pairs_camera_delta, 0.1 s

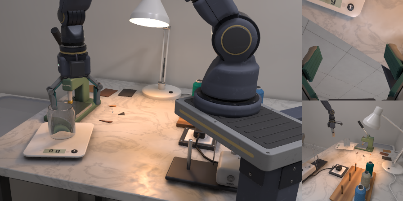R -192 13 891, -3 93 36, 92 -11 38, 96. Camera 504, 3 -93 -36

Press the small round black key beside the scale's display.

done
